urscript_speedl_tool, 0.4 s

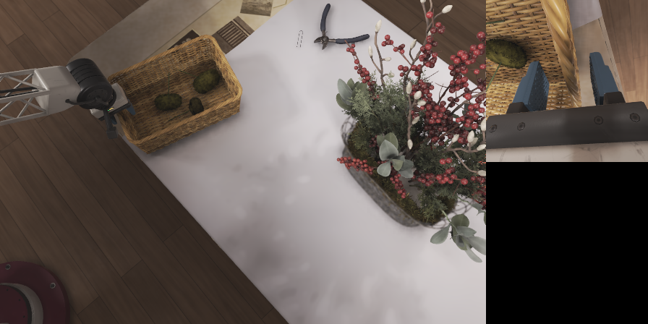R -407 1011 513, 9 99 8, -89 12 -43, 50. Camera 1124, -5 94 33, 100 5 0

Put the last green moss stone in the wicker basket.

speedl(in_tool([0.000, 0.000, 0.002, 0.00, 0.00, 0.00]), a=5)
rq_move(227)
